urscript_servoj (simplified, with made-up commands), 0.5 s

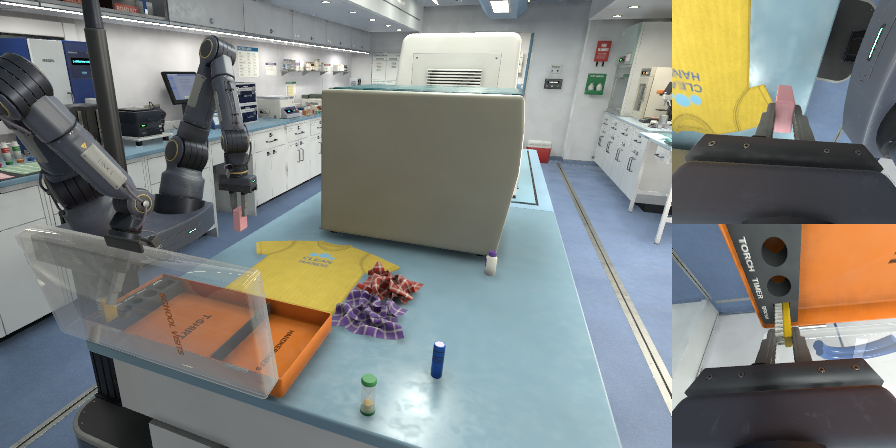R joints 32 33 28 143 -93 64 -11, 268 -333 91, 0 -50 -87, 100 0 0, 21. L joints -15 16 -1 138 -34 36 -41, 285 165 147, 0 0 -100, -100 -10 0, 23. Torso joints 577. Base. Camera 1052 -907 579, -35 87 -34, 92 38 2
right: servoj([0.5635, 0.5688, 0.4865, 2.4926, -1.6283, 1.1137, -0.1902])
right: rq_move(206)
left: servoj([-0.2581, 0.2715, -0.0143, 2.4078, -0.5907, 0.6336, -0.7210])
left: rq_move(201)
set_torso([0.577])
set_base([0.000, 0.000, 0.0000])

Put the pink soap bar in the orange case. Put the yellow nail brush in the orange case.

right: servoj([0.5635, 0.6259, 0.4573, 2.4887, -1.6906, 1.1206, -0.1382])
right: rq_move(214)
left: servoj([-0.2582, 0.2710, -0.0140, 2.4076, -0.5903, 0.6344, -0.7212])
left: rq_move(209)
set_base([0.000, 0.000, -0.0001])
